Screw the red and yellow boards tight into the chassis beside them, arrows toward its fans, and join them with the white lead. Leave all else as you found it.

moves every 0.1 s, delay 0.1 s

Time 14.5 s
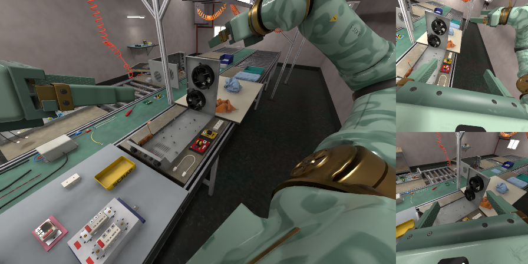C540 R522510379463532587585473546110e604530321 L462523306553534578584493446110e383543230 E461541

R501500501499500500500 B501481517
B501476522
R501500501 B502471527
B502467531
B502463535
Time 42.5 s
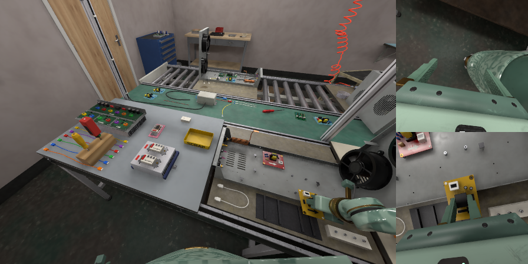C545 R621651299513591540595500469025e638544239 L417701246509593536597500477110e379588214 E498545

R512501529500500500500
R507500516
R503499507
hold
hold
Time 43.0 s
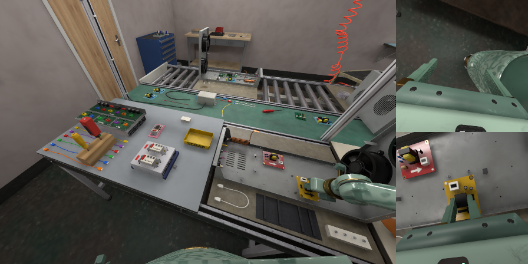C545 R627651313513591540595500469025e637549244 L417701246509593536597500477110e379588214 E498545

hold
hold
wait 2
R503504507501500500500
R506509515
R506511516501500500500
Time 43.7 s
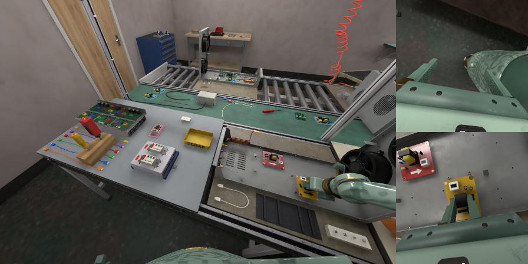C545 R628653315513590541595500469025e637550245 L417701246509593536597500477110e380588214 E498545

R504510513
R502509507501500500500
R501508502
R500507499
R500506499
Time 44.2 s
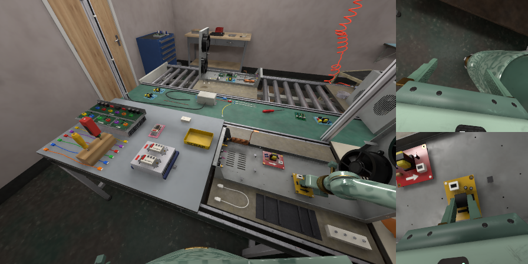C545 R629658320513590542595501469025e635556249 L417701246509593536597500477110e379588214 E498545

R500506500
R500505500
R500503500
hold
hold
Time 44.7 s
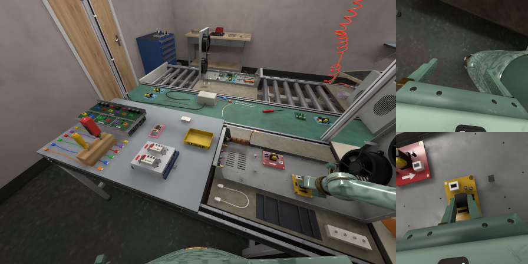C545 R629660320513590541595500469025e635557250 L417701246509593536597500477110e380588214 E498545

R500502500501500501512
hold
hold
R500499500
hold
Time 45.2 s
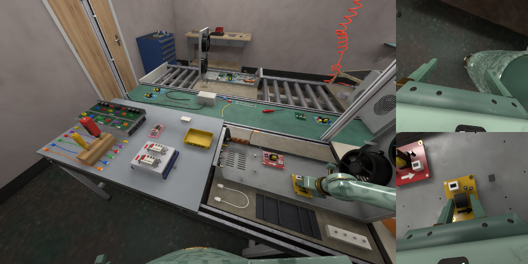C545 R629661320513590542595501469037e634558250 L417701246509593536597500477110e379588214 E498545

hold
hold
R500485497
R501472491
R505477473
R508491456499500500500
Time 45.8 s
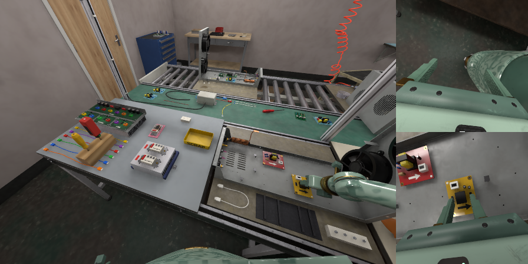C545 R630653317513590542595501469037e636553247 L417701246509593536597500477110e380588214 E498545

R510498448
R511500446
R511502445
R510503446499500500500
R509505452
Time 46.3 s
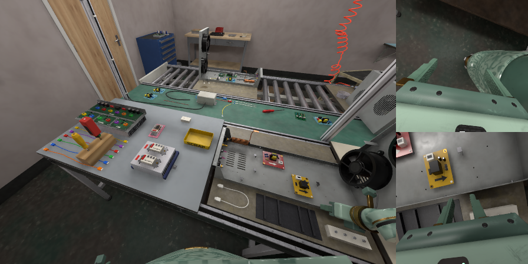C545 R635653288513590541595501469037e638539236 L417701246509593536597500477110e380588214 E498545

R508507460
R505509476
R501510492
hold
R501502500
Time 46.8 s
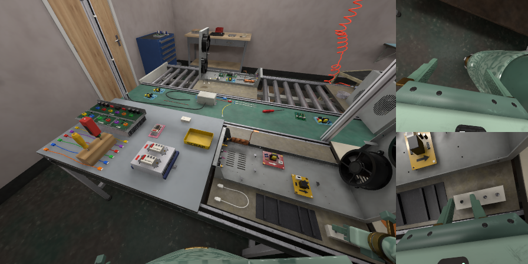C545 R637657274513591540595501469037e638537233 L417701246509593536597500477110e379588214 E498545

hold
hold
hold
R497505500500500500481
R495510499
R496511499
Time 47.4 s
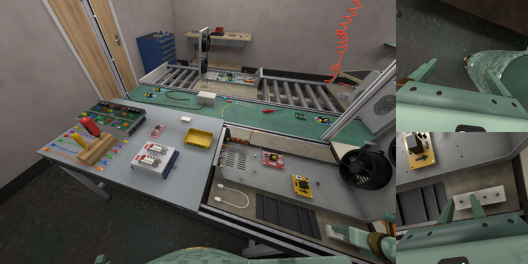C545 R637659274513591540595500469018e638540234 L417701246509593536597500477110e380588214 E498545

R499508499
R500504500
hold
hold
hold
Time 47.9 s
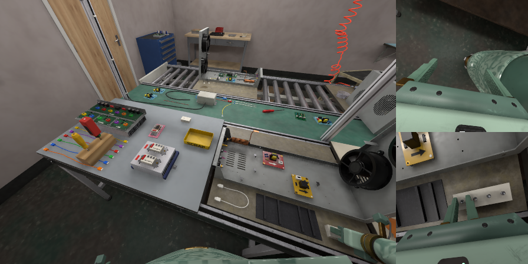C545 R636661274513591540595500469018e638542235 L417701246509593536597500477110e379588214 E498545

R500499500500500499491
hold
hold
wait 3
R500487501500500500495
R499475505
